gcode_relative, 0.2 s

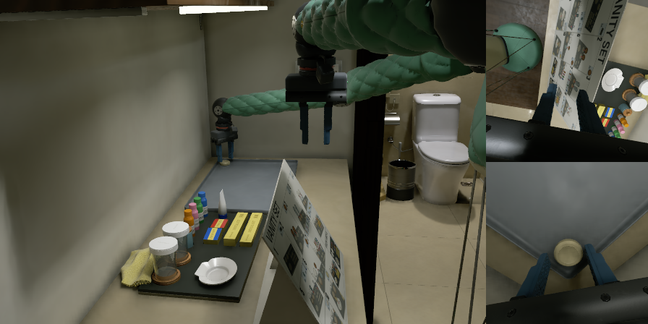R 748 -950 37, 0 0 -100, 75 66 0, 51. L 567 55 381, 0 0 -100, 97 -24 -1, 30. Base. Camera 740 920 620, -3 -95 -31, -100 5 -4

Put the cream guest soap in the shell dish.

T1 G91 G1 X0.0 Y0.5 Z-8.9
T2 G91 G1 X0.4 Y0.0 Z-0.2
